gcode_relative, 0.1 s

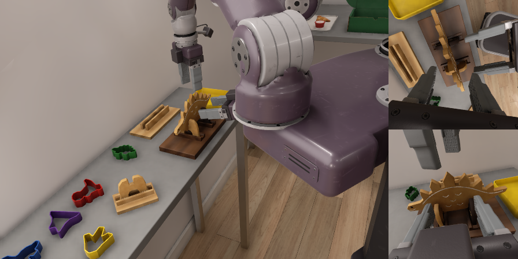R 466 85 111, 82 51 -25, 53 -85 0, 72. L 511 115 189, -1 0 -100, -100 -5 0, 58. Base. Camera -337 531 630, 76 -36 -54, -49 -87 -10

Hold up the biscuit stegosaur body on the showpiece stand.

T1 G91 G1 X0.4 Y-1.0 Z0.3 A-0.3 B0.1 C0.2 S71.0
T2 G91 G1 X0.8 Y1.2 Z-1.5 A-0.2 B0.2 C3.8 S52.0
